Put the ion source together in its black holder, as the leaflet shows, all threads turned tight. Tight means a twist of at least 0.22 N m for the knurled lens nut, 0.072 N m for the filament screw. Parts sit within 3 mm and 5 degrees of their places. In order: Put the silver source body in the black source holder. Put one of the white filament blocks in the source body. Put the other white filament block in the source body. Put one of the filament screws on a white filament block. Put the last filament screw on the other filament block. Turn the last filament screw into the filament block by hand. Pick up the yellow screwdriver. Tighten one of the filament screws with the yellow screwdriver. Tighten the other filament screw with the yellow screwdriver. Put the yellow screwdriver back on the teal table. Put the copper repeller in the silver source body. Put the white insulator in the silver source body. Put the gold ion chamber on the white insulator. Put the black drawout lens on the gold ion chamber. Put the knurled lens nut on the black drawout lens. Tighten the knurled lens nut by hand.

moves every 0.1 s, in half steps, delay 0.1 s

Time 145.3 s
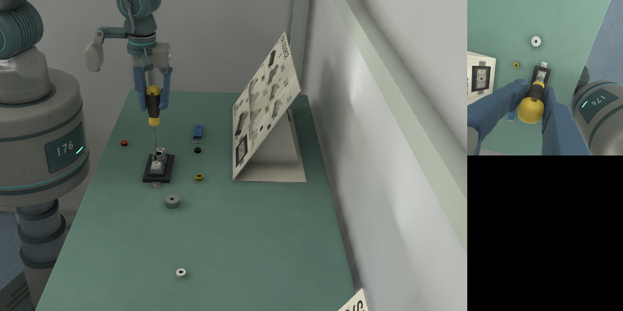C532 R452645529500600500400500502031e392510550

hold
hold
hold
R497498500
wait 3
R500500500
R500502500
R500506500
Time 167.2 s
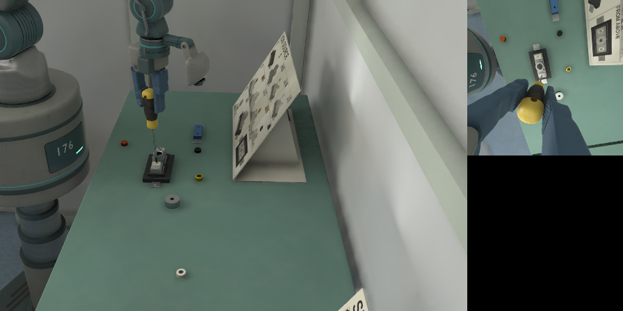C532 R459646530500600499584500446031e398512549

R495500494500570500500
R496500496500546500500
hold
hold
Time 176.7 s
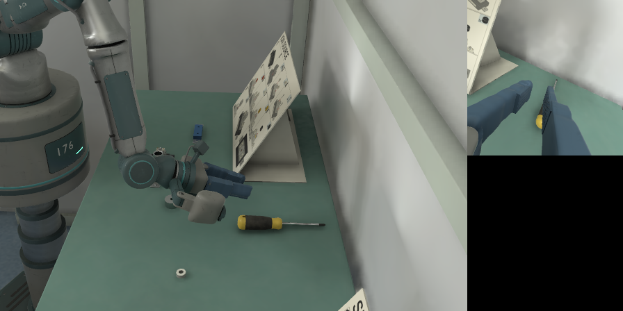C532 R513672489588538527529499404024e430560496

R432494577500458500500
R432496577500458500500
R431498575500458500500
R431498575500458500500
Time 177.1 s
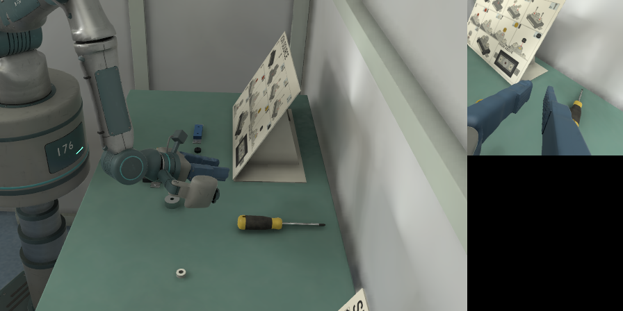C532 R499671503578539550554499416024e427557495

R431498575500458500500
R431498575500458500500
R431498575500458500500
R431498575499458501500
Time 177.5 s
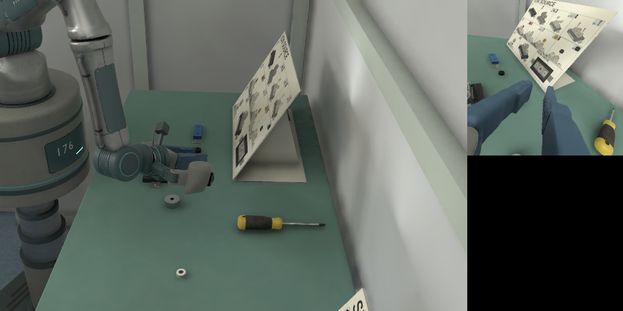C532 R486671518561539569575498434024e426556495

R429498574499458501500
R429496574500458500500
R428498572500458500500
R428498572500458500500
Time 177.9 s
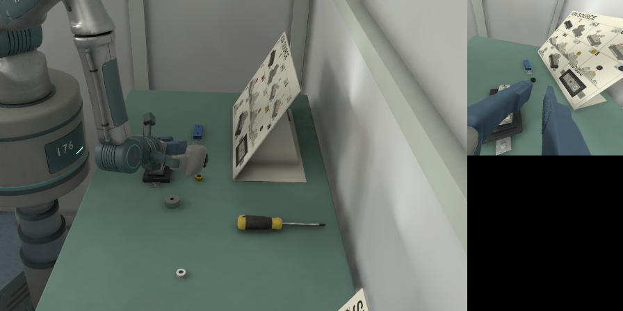C532 R472671532540540583590498457024e427554497

R428498572500458500500
R428498572500460500500
R428498572500460500500
R428498570500458500500
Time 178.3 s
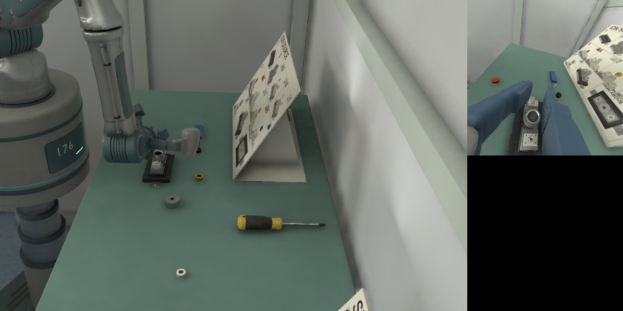C532 R456671548513540591599498487024e432553504

R430498568500458500500
R430500568500458500500
R428504570500460500500
R428518567499460499500
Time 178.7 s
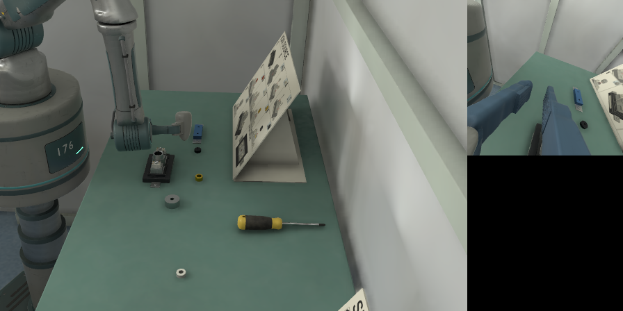C532 R444671560490540591599497512024e436552510

R431534564499462499500
R443556553499468501500
R458570537499476501500
R478562520500486500500
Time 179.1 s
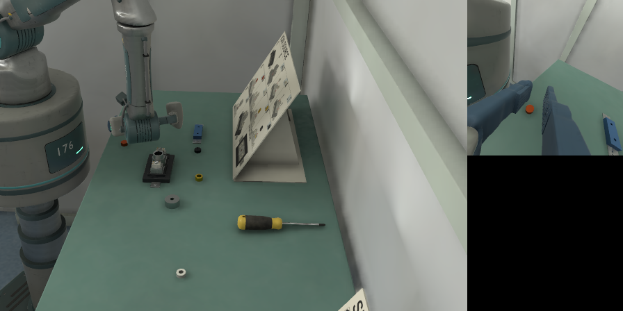C532 R430678572467540585593497537024e445557520

R488540508
R496518501
R497508500
hold
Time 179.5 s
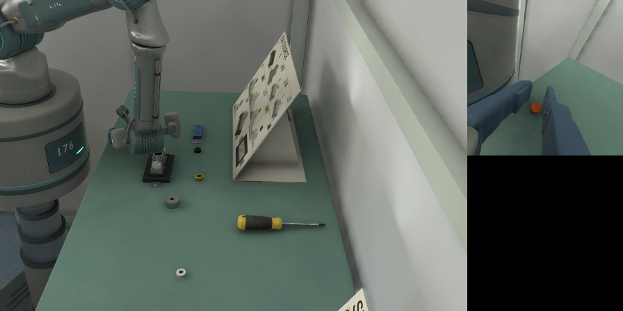C532 R427687575462540583590497543024e451567521

hold
hold
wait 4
R499500499
hold
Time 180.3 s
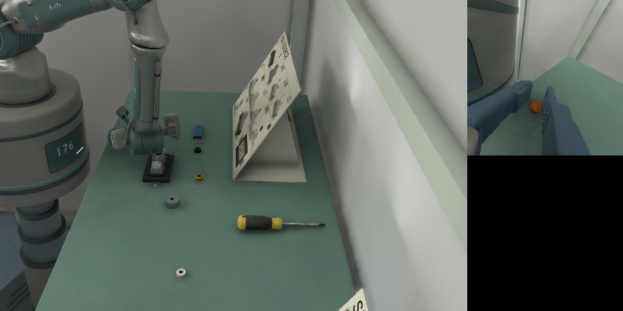C532 R427688575462540583590497543024e451567521

hold
hold
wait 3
R500504503
R503512506
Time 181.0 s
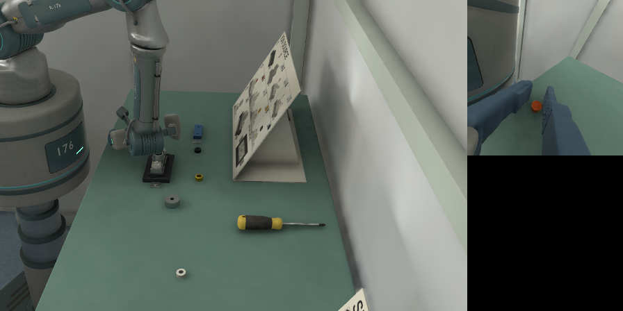C532 R427688575462540583590497543024e451567521

R504516504
R501514501
R497510500
R494504500
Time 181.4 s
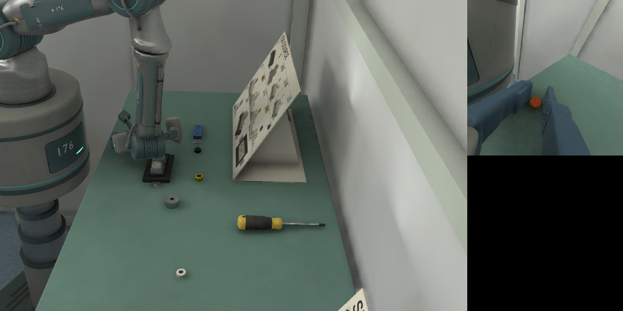C532 R428691575462540583590497543024e453570521

hold
R497498500
hold
R499500501500500500490
hold
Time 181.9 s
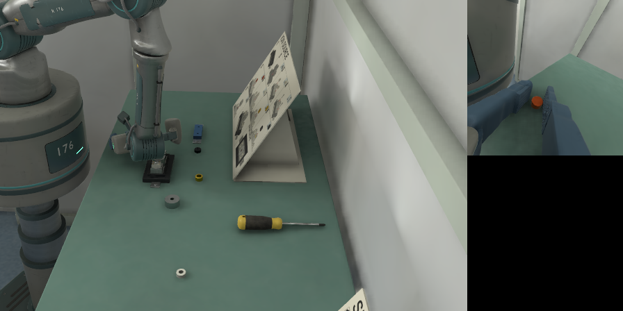C532 R428692575462540583590497543024e453571521

R497498500
hold
hold
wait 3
R500484500
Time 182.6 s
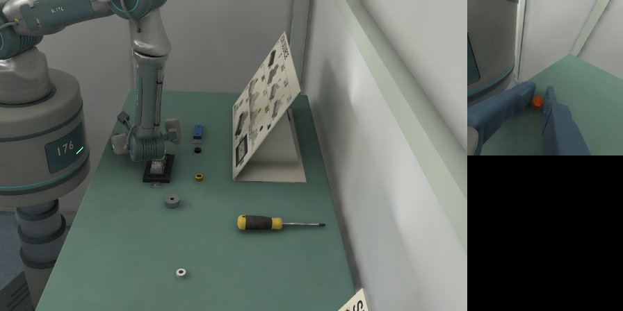C532 R428692575462540583590497543018e453571521

R503466497
R512440484499494499500
R526428466500488500500
R547436445500480500500
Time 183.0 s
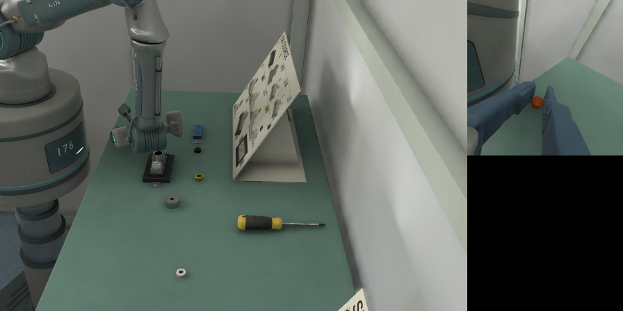C532 R430684573460541582589497545018e450565522

R561458427501472501500
R570474416501468501500
R573482413501468501500
R570486416500470500500
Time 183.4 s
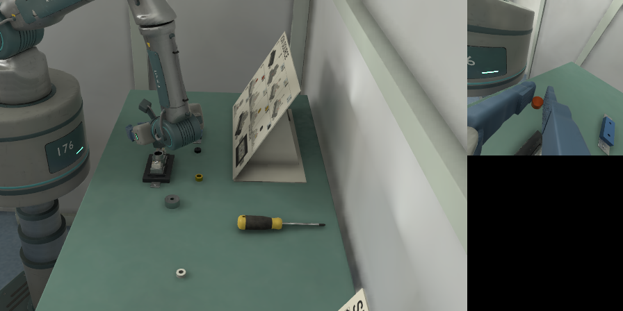C532 R442676558446541573580497560018e448559523

R562492423500474500500
R543502446500482500500
R523510472501488501500
R508510491
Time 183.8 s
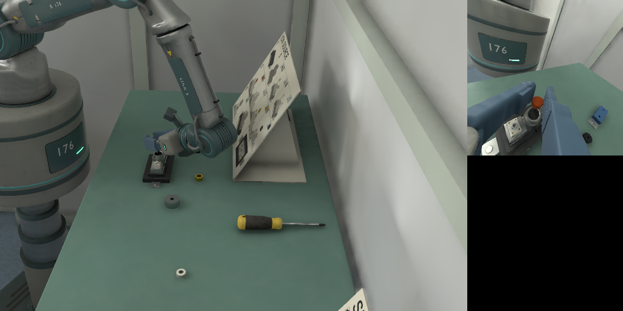C532 R454675544435541564569497572018e451566522

R503506495
R500502497
hold
hold
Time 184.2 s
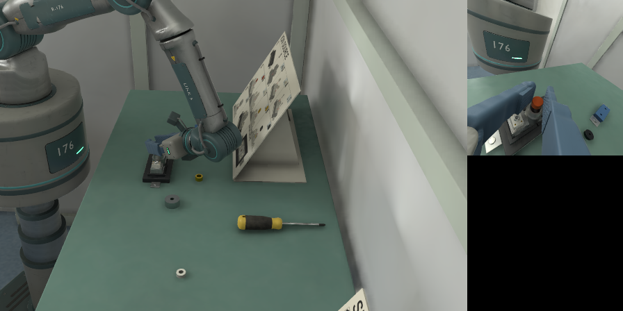C532 R454676543434540563568497573018e452569522

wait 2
R500504500
R500508500501500501500
R500508500
R499506501
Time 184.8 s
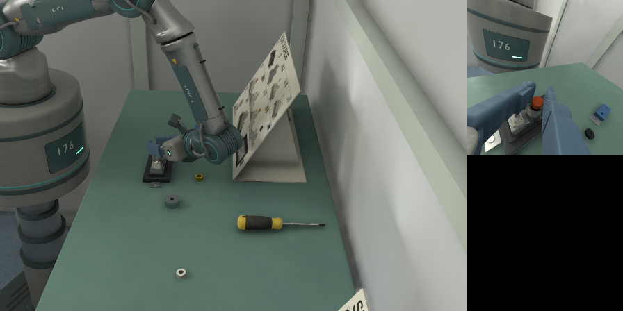C532 R455678543433539563568497573018e453570522

R499504501
R499504501
hold
hold
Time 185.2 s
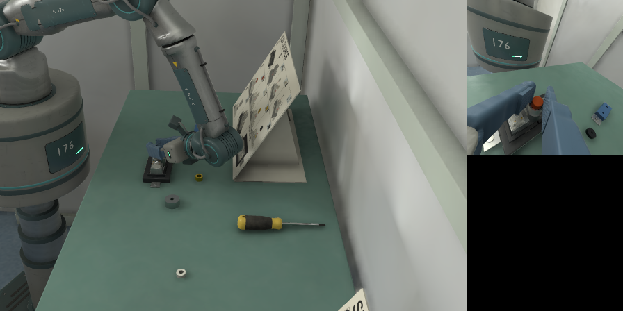C532 R455679543433539563568497573018e453572521

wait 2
R497500500501500499510
R499498501501500499505
R499498501499500499500
hold
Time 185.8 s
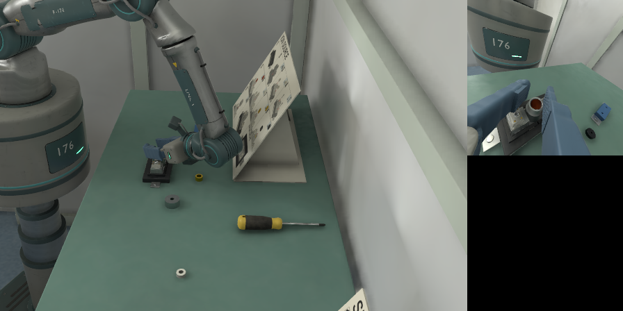C532 R455679543433539564568497573028e453572521

R497498500
hold
hold
hold
R499498501
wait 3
R499484496500498500500
R498472486500494500500
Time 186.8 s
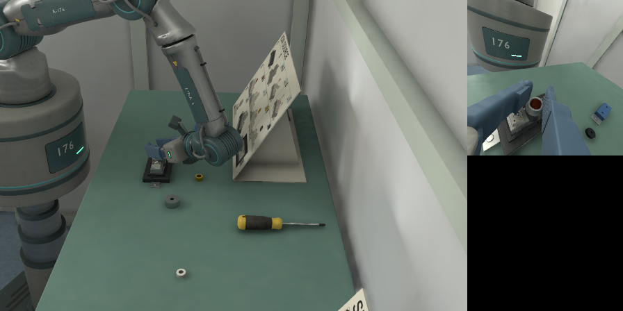C532 R455679543433539563568497573024e453571522

R494472452500484500500
R492484419501472501500
R492496395501464501500
R492504386500460503500
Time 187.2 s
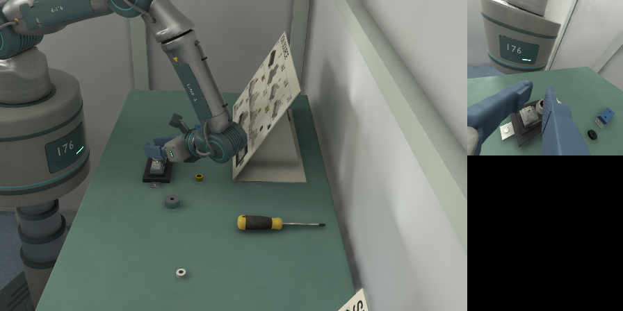C532 R454674535427539556560497580024e453571520

R492506383500458503500
R497506385500456503500
R502506385500456503500
R505508386499458501500
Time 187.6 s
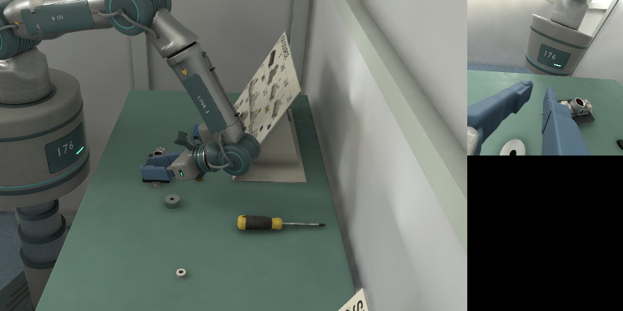C532 R454675511414538534536497593024e454579516

R511508386499458501500
R514506386499458501500
R522506389498456504500
R528506390497456503500
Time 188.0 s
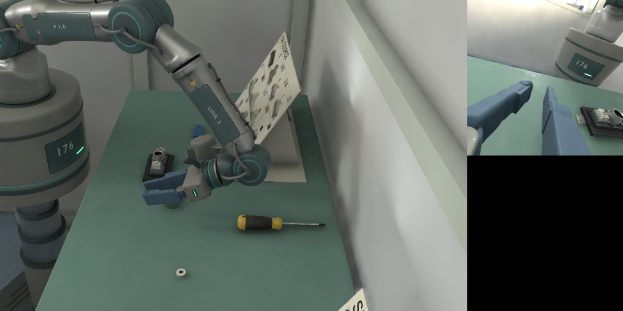C532 R456677488408537509509497600024e455588514

R536506390499456501500
R540506392499456501500
R546508395499456501500
R550510397497458503500
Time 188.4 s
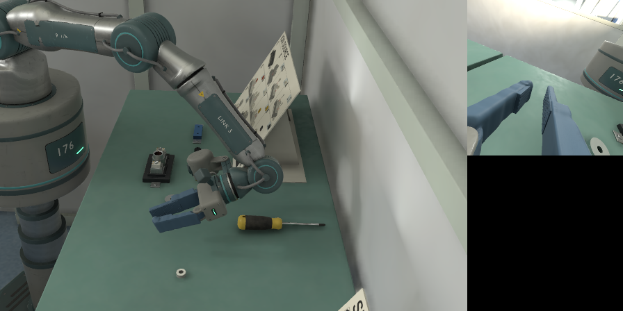C532 R463679466408536483481498598024e456598512

R547520402497460503500
R539532414499464501500
R523534445499476501500
R510528475497488500500
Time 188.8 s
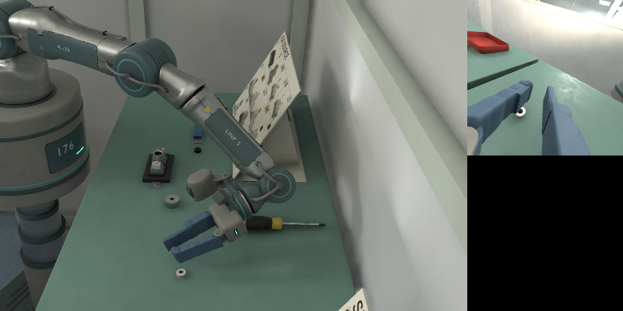C532 R473683446415534460456498590024e456612511

R502520493499494499500
R500510500
R499502501
hold
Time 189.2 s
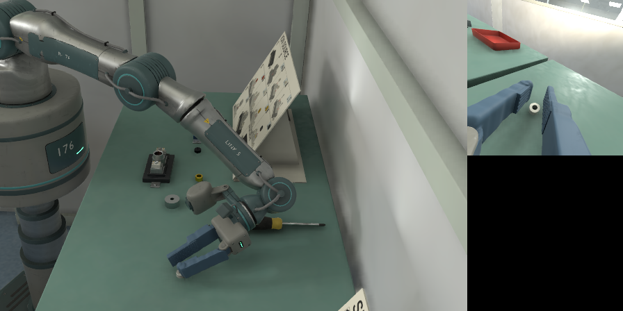C532 R475687443418534455452499587024e455618511

hold
hold
R497498503
hold
hold
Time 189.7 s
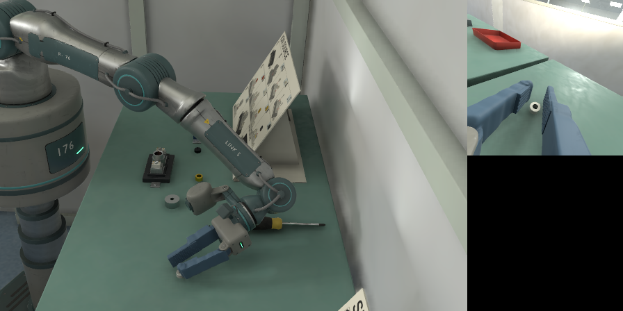C532 R475688443418534455451499587024e455619512

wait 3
R494496503
hold
R496496504
hold
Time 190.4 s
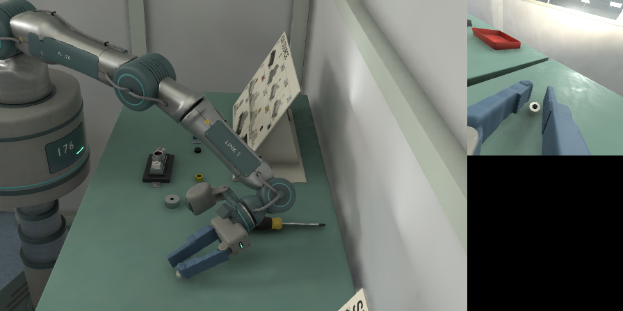C532 R475688443418534455451499587024e455618511

hold
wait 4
R497502503
R497510503
R497514503
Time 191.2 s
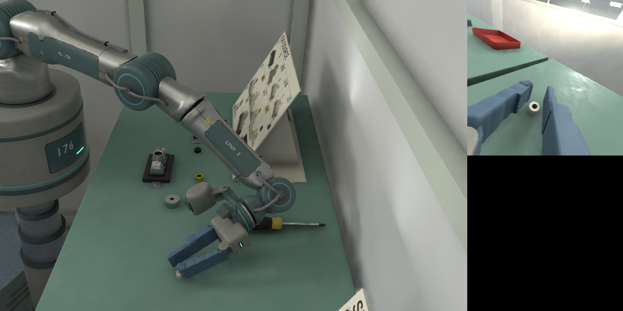C532 R475689443418535455451499587024e455620512

R497514503
R499506501
R496504501
R497498500
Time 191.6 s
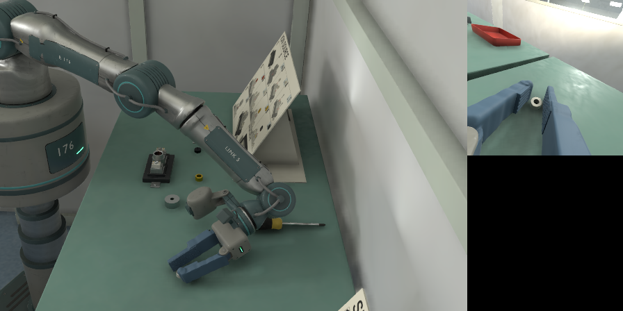C532 R475691443418534455451498587024e455623512

hold
hold
R496496504500500500490
hold
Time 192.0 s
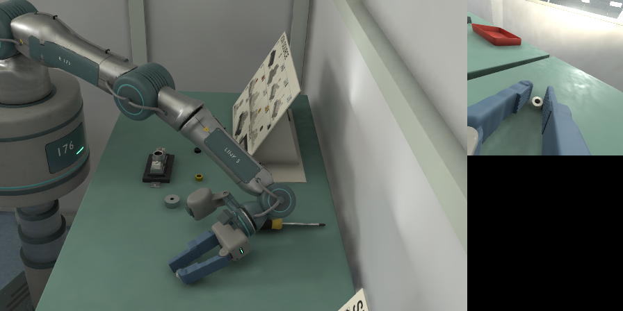C532 R475692443418534455451499587024e455624512

hold
hold
hold
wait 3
R496482501
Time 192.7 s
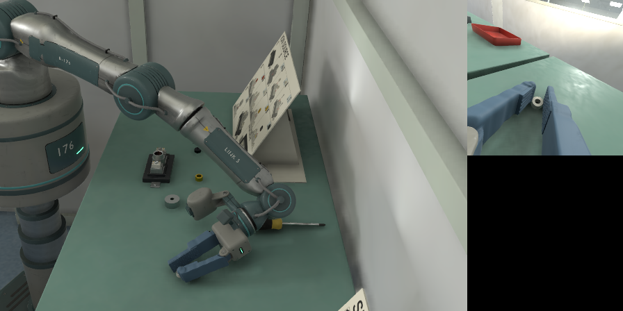C532 R475692443418534455451498587018e455624512

R494466505500498500500
R486446515500494500500
R477436528500492500500
R466440546500488500500
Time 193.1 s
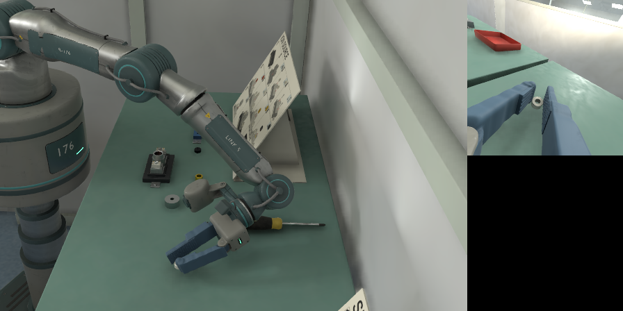C532 R474685444419534452449499586018e456613512

R454460565501484499500
R446478583501480499500
R446486596500478500500
R453490604500476500500
